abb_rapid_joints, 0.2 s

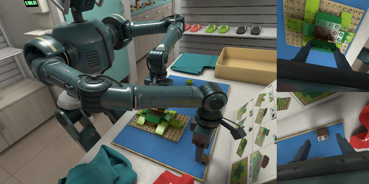R joints 87 15 -95 47 -88 84 -144, 616 -143 62, 0 1 -100, -7 -100 0, 70. L joints 96 17 -101 104 -87 79 -5, 393 5 82, 0 -1 -100, -100 2 0, 62. Torso joints 343. Base. Camera 668 -559 543, -47 70 -53, 86 51 -9
T_ROB_R: MoveAbsJ [87.1,14.7,-94.9,47.3,-87.9,83.9,-143.5], vmax, fine, tool0;
T_ROB_R: g_MoveTo 70.4;
T_ROB_L: MoveAbsJ [95.6,16.8,-101.1,103.5,-87.0,79.1,-5.1], vmax, fine, tool0;
T_ROB_L: g_MoveTo 62.4;
Set_torso [342.8];
Set_base [0.0,0.0,0.0];

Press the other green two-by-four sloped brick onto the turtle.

T_ROB_L: MoveAbsJ [95.5,16.6,-101.3,103.5,-87.3,79.1,-4.7], vmax, fine, tool0;
T_ROB_L: g_MoveTo 52.5;
Set_base [-0.2,0.2,0.0];
